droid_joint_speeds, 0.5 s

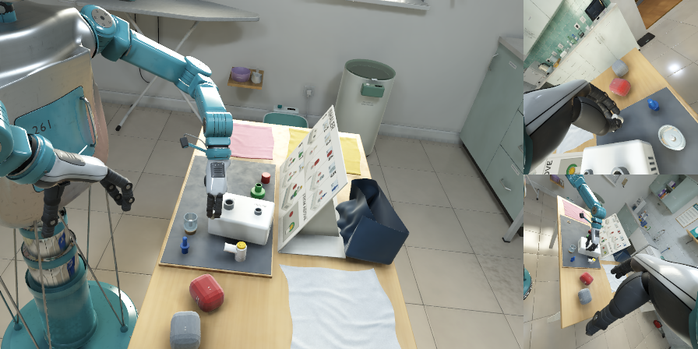R joints 65 55 -28 111 97 -94 -15, 426 -250 407, 0 0 -100, 44 90 1, 96, tips 15 -12 123, 21 106 124, 4 106 125. L joints 52 44 -64 104 64 -54 -5, 462 130 137, 0 0 -100, -54 84 0, 6, tips 16 -36 124, 24 -57 125, 6 -56 125. Torso joints 370. Camera 818 -625 871, -24 77 -59, 92 37 10

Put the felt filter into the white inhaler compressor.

[0.00, 0.00, 0.00, 0.00, 0.00, 0.00, 0.00, 0.00, 0.000, 0.000, 0.000, 0.000, 0.000, 0.000, 0.000, 0.000, 0.000, 0.09, 0.06, 0.12, -0.50, 0.21, 0.07, -0.17, 1.00, 0.000, -0.005, -0.002, 0.000, 0.003, -0.001, 0.001, 0.003, -0.001, 0.000]
